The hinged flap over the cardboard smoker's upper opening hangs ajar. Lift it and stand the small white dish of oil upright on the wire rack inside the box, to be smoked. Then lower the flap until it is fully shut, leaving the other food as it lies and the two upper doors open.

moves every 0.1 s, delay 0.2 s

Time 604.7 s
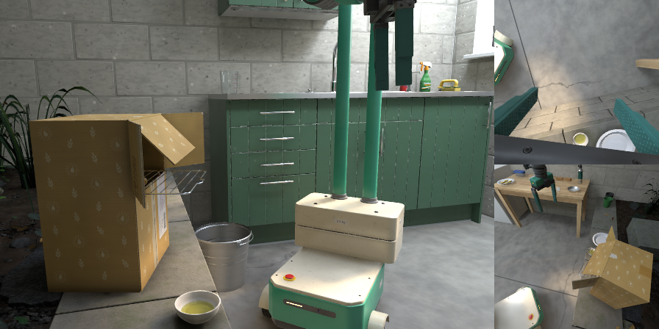C511 R565502425505600495490495401128e635433491

hold
R499500500499502500500
R497501500496505499500
R495502501493509499500
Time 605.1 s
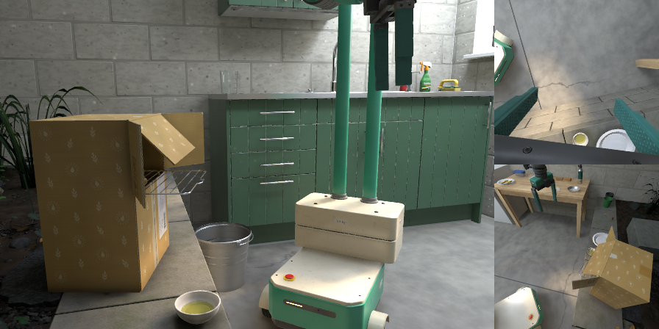C511 R565502425505600494490495401128e635433491

R493502502491513499500
R492502502490515498500
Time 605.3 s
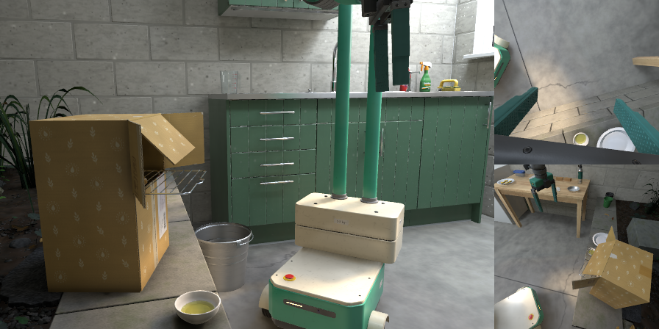C511 R564502425505599490485491402128e635433492

R491503501490515498500
R491503501490515499500
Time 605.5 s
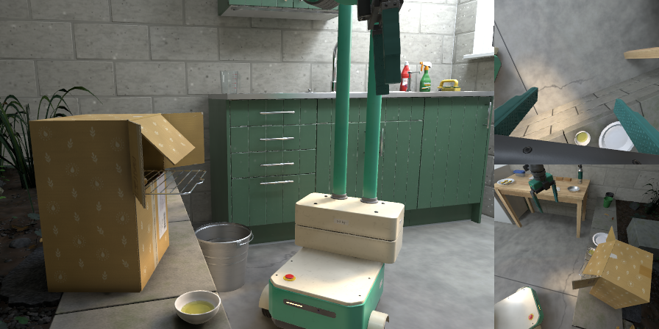C511 R562502425505598483475484405128e637434494

R491502501490515499500
R491502502490515498500
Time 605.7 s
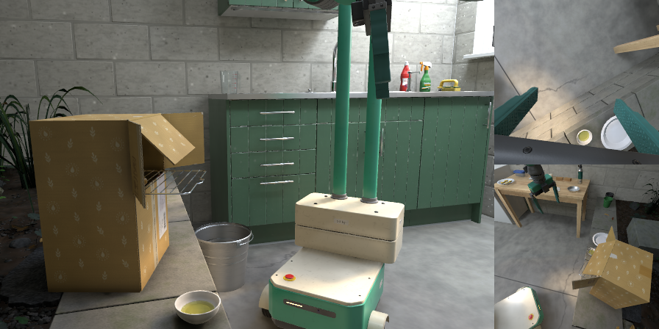C511 R560503425504597475464478409128e639435495

R491502502490515498500e509501511
R490502502490515499500e510501512
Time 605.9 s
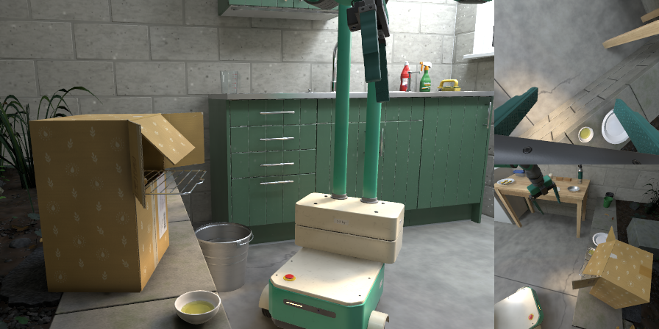C511 R558504426501595467454472416128e640436498

R490502502490515499500
R489502503490515499500
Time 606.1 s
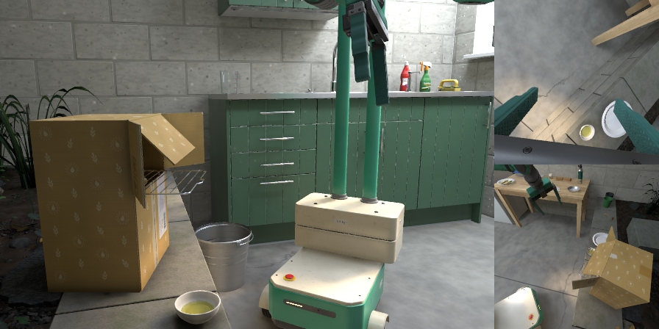C511 R557504426499592460444466424128e642436500

R490501503489515499500
R489502503489515498500
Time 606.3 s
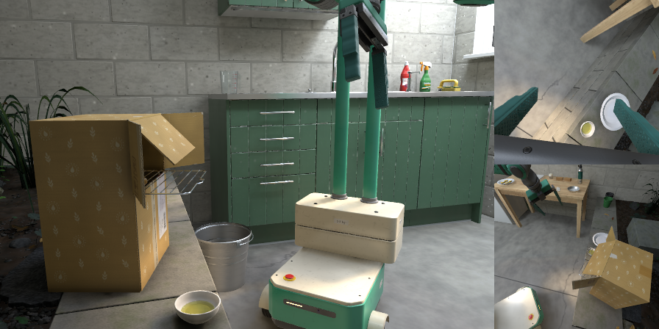C511 R554505427495589454436462434128e644437502

R489502503490515498500
R488502503490515499500
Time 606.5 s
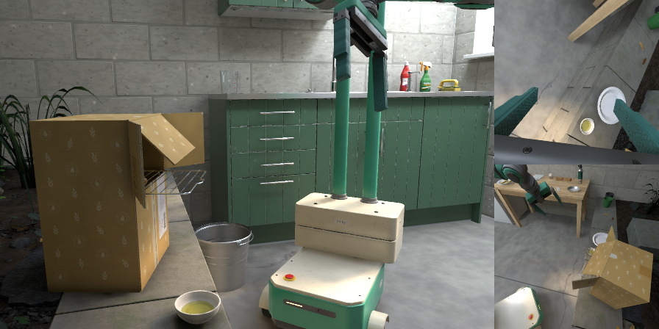C511 R553505427491586449430458442128e646438505

R488502504490515499500
R487502505490515499500
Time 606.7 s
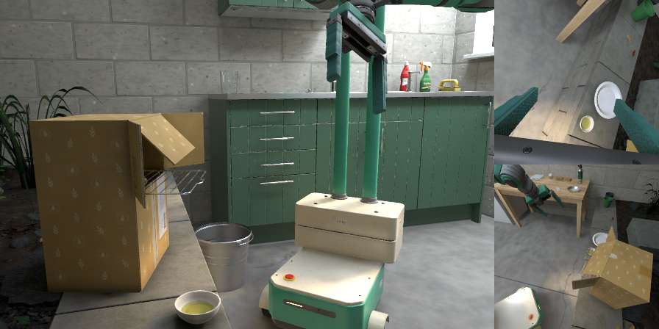C511 R550505428485581443422455456128e648439507

R487502505489515498500
R486503505489515498500
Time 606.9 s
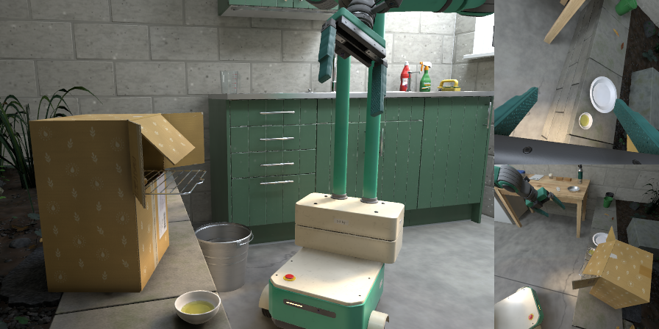C511 R547506429479576439418453469128e649441511

R486503505490515499500
R485503506490515499500
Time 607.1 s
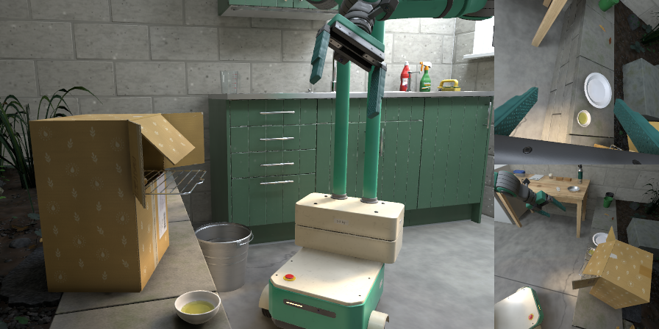C511 R544506430473572436414452482128e651443513

R484503508490515499500
R483504509490515498500
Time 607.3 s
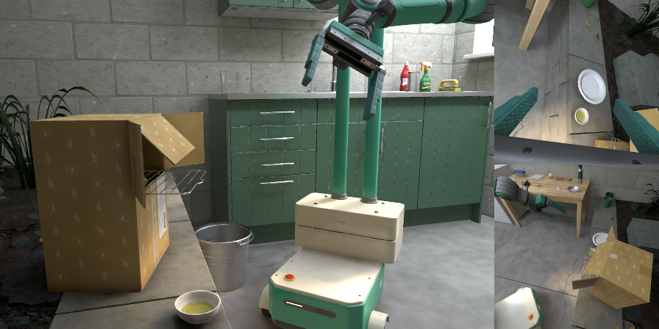C511 R541507431466567434412452496128e652444516

R482504509490515498500
R481504509490515499500
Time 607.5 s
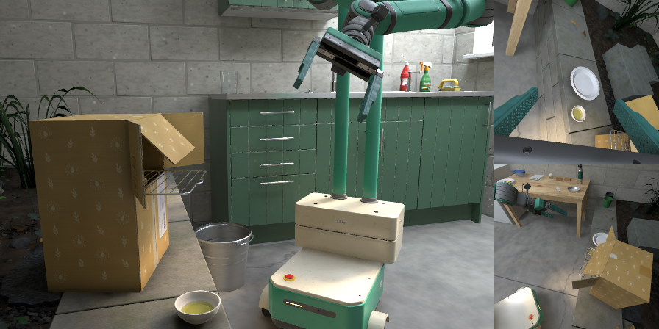C511 R537508433460562433412453509128e653446518

R480505510490515499500
R477507513489515499500
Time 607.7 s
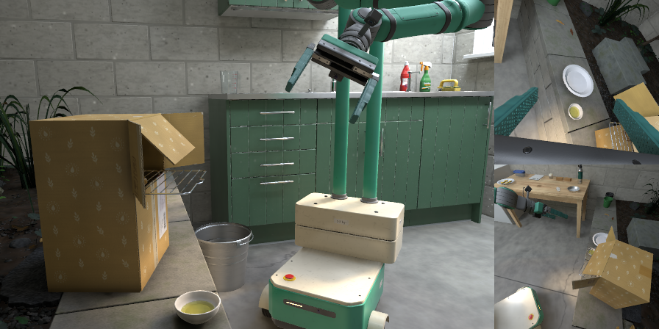C511 R533509435453558433413456522128e654447520

R474508515490515498500
R472508516490515498500
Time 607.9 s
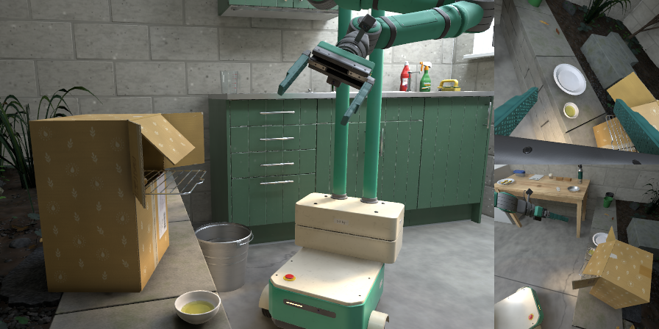C511 R529510437446553435416459535128e654449521

R469509517490515498500
R468510519490515499500
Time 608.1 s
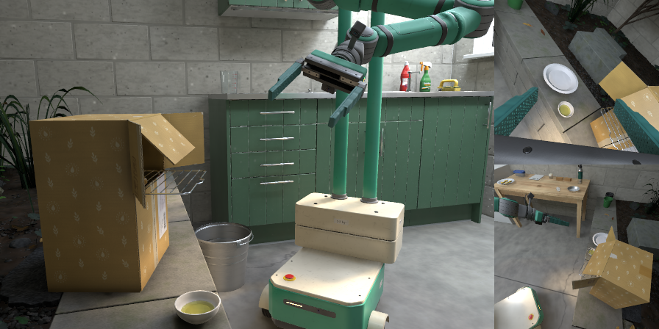C511 R523512441440549437420463548128e653452522

R466510520490515499500e490521497
R466511520490515498500e489520495
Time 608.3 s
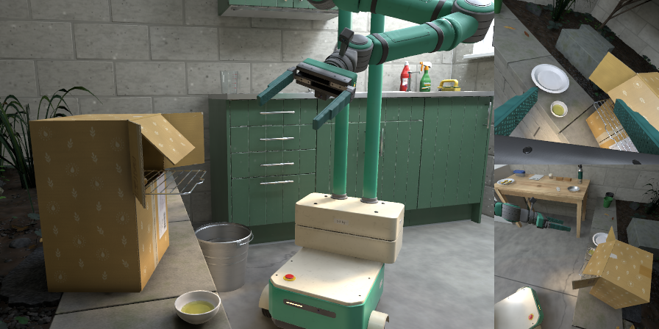C511 R516514444434545440426469559128e651455521

R468510519490515498500e488515492
R470510519490515498500e489511490
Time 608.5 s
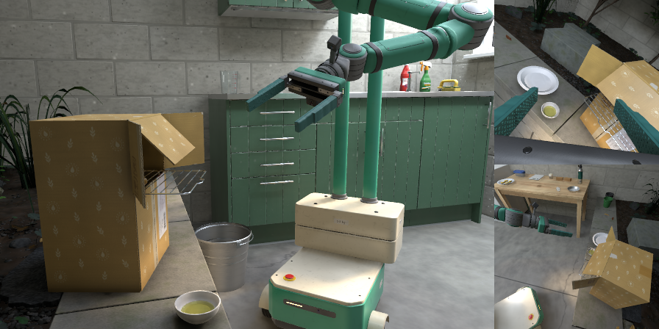C511 R511515448429542444431473567128e649460520

R471509519490515499500e488510489
R472509518490515499500e488508488
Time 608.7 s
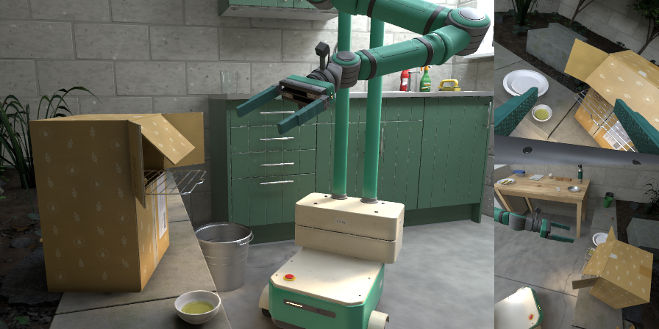C511 R502518453422539450440481578128e647463519

R473509517490515499500e487506486
R477507515491513499500e489505487
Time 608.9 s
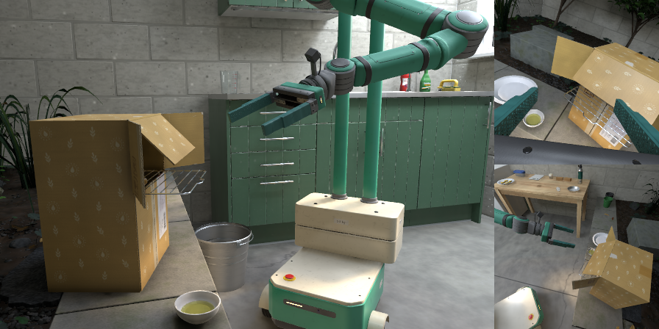C511 R496520457417536456449488585128e644465516

R483506512493510499500e491503490
R490503507496507499500e495501494
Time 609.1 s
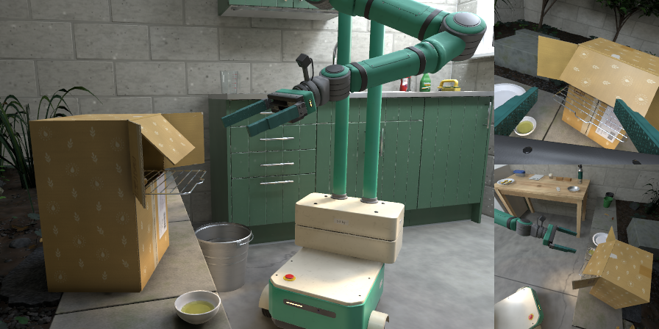C511 R491522461413533463459495591128e641467513

hold
hold
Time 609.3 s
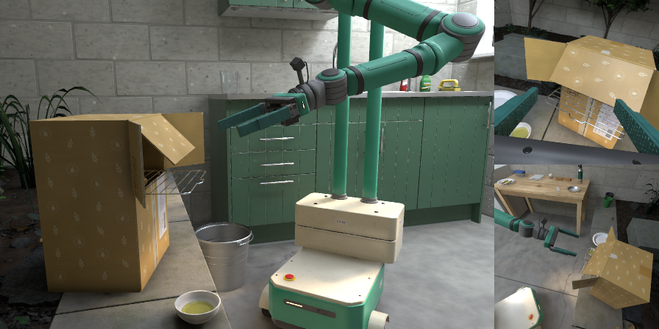C511 R487523463411532467465499594128e639468511

R500501500
R498505497500500501500
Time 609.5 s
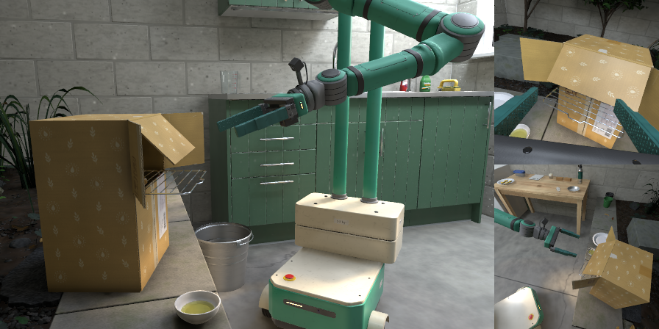C511 R487523463411532468467500594128e638468511

R495511494499500502500
R490522487498500505500
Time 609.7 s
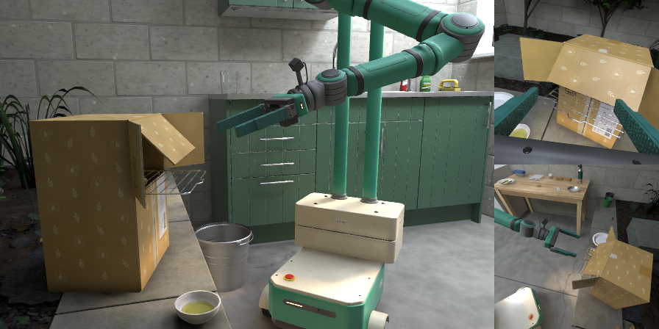C511 R487524463411532468467500594128e638468511

R486531482498500507500
R482535480498499508500
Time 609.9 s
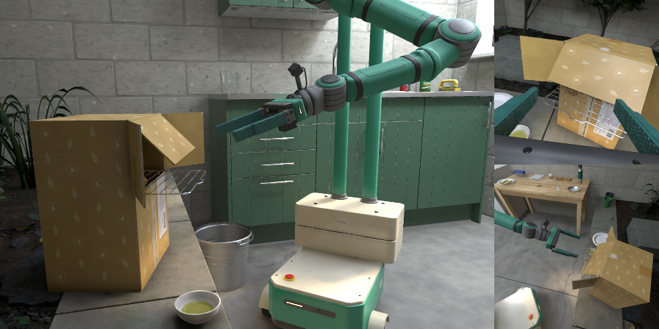C511 R485527462410530468467500594128e637472512

R479535482497499507500
R472527488498499505500
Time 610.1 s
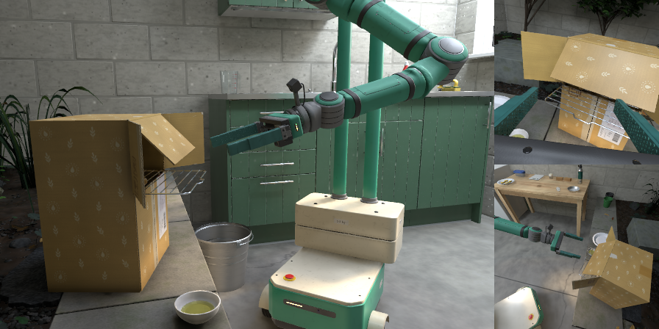C511 R482534457408524468467500594128e632483517

R465517494
R461510499
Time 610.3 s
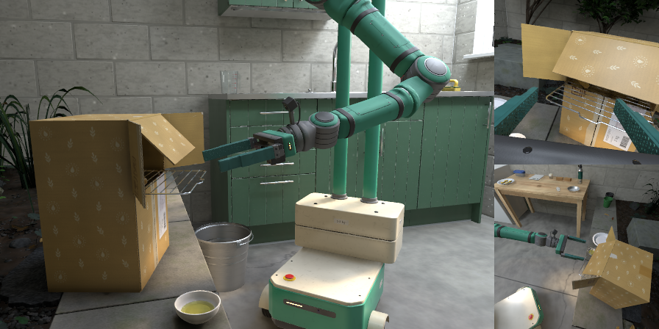C511 R478540454408520467467500594128e624495522

R463506500499500500500
R472503501
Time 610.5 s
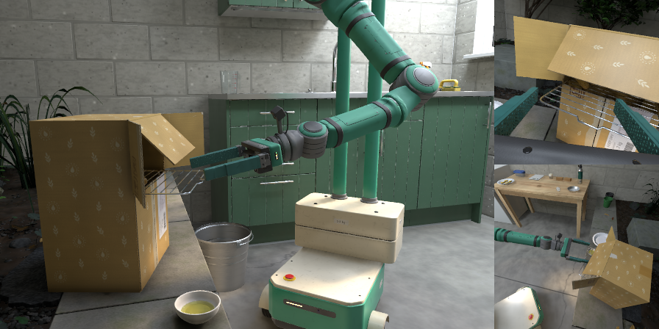C511 R469544453407518467466500594128e617501523

R483500501500499500500
R499493500
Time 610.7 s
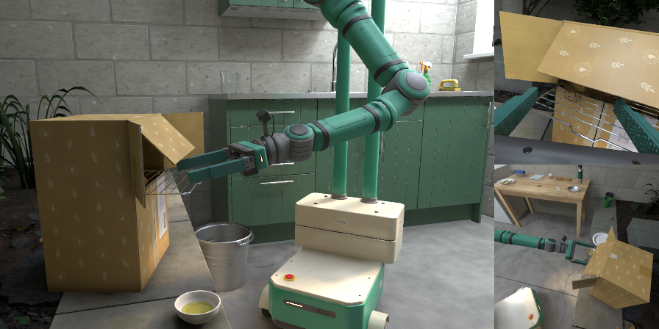C511 R461545453407517467467500594128e610504521

R511485500
R521477498
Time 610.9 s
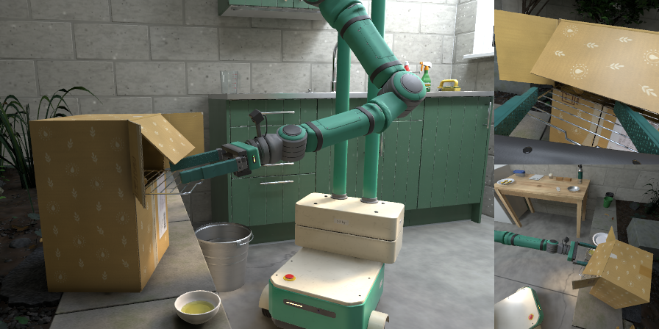C511 R459545453407517467466500594128e607505520

R524469499
R522464499
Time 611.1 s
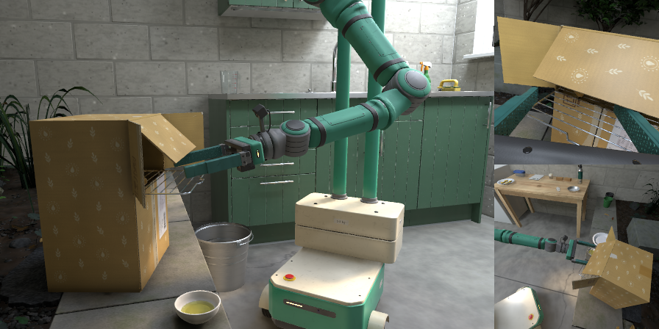C511 R461542453407517466466500594128e610503519

R518462499
R513460499501501498500
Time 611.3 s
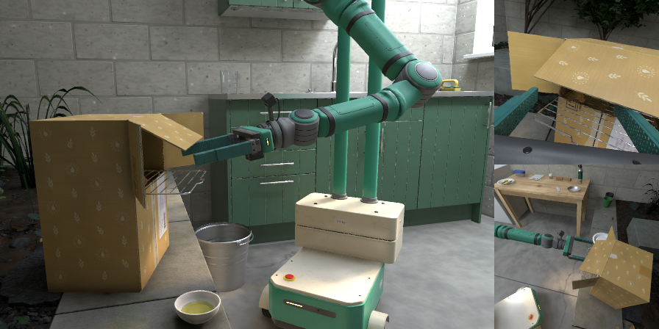C511 R467534453408517466466500594128e616498518

R509460500502501495500
R504461500503500493500e513440458
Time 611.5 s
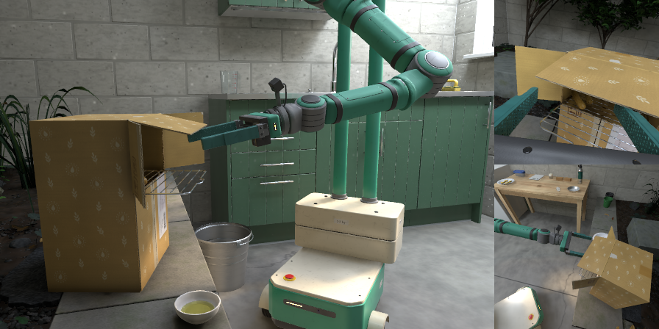C511 R471526453408518466466500594128e622491515

R500463500503500493500
R496468501502500493500
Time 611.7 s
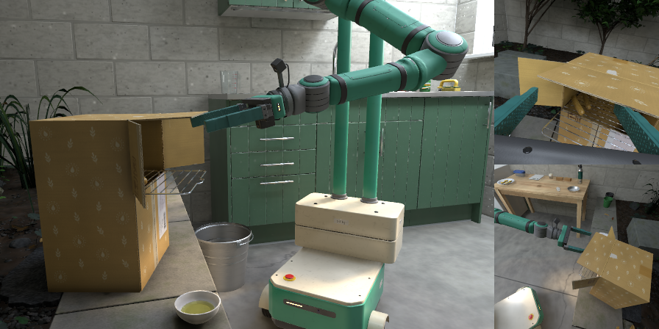C511 R473517453408523467466500594128e626480507

R493472501502500493500
R490474501502500493500
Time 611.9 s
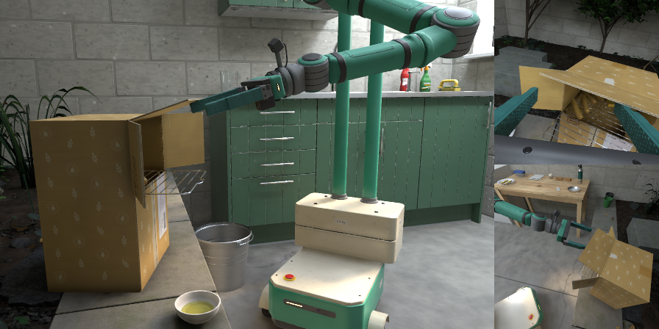C511 R472510453410529467466500594128e628467498

R488475501503501494500
R485477501503501494500
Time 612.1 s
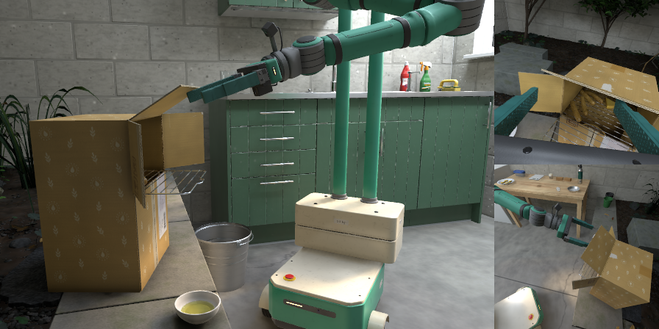C511 R471504453412534468466500594128e626455490

R482479500502500494500
R478482501502500494500
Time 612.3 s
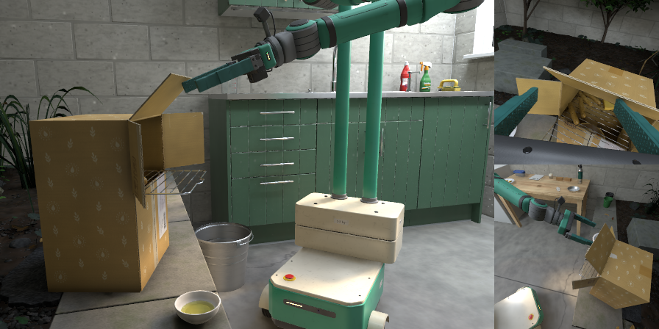C511 R468499453413539469466500594128e623443483

R477486501502500494500
R480491501502500494500
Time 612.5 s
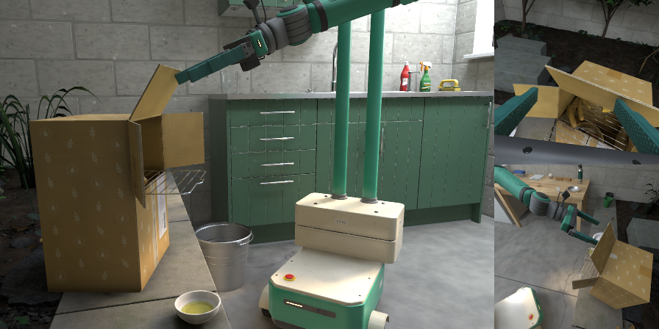C511 R464494453415543469466500594128e617433478

R485494501502500496500
R492497500
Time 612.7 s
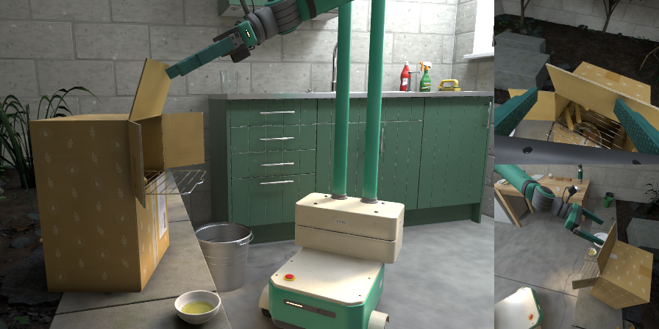C511 R459492453417547470466500594128e609423473

hold
hold
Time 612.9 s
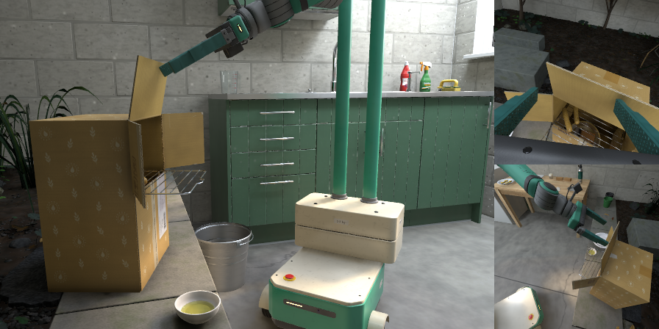C511 R456491454418550471466500594128e604417470

hold
R505504499
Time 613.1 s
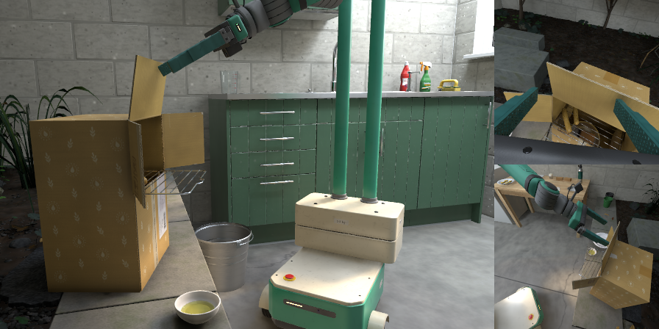C511 R456491454418550471466500594128e603417470

R511510496
R517522491
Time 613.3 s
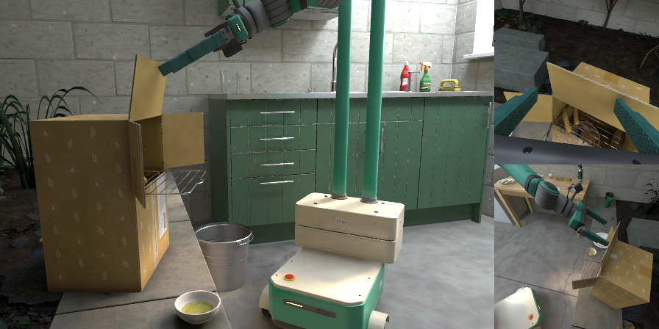C511 R456491454418550471466500594128e603417470

R521533487500499499500
R524542484500498499500
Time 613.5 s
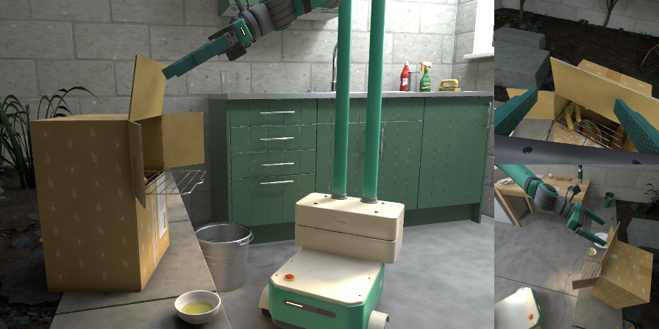C511 R459494452418550471466500594128e605418470

R525546482500497500500
R525548481500497500500e518543515
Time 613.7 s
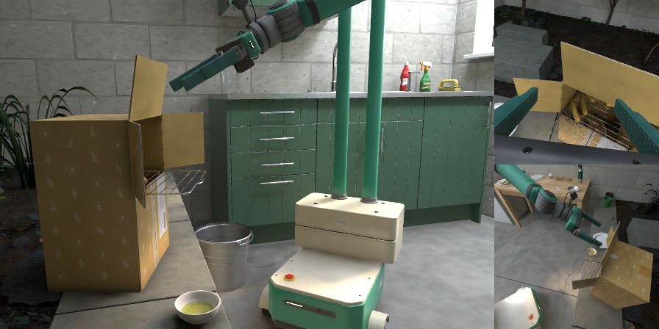C511 R464502449419550470465500594128e609423472

R524548481500497499500e514540516
R524548481500497499500
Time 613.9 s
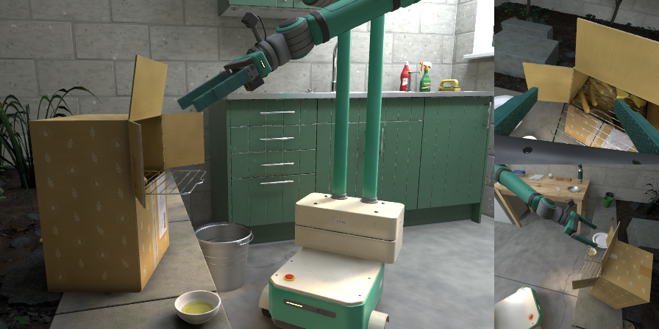C511 R468509446419550469464500593128e613432475

R524548481501496499500
R523549481501496499500
